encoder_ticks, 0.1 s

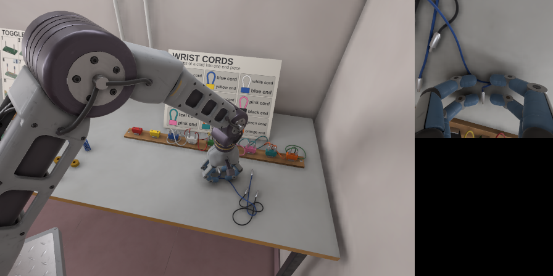R joints -13 39 95 4 45 -154, 899 144 0, 1 5 -100, -96 27 1, 20, tips 18 -19 130, 18 18 131, -18 18 130, -18 -17 130. Torso joints 300. Camera 601 -259 622, 38 63 -67, 87 -49 3
1903,2495,3124,2089,2561,297,20,18,-19,130,18,18,131,-18,18,130,-18,-17,130,300

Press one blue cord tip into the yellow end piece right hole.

1904,2494,3124,2090,2564,296,20,18,-19,131,18,18,130,-18,18,131,-18,-17,130,299
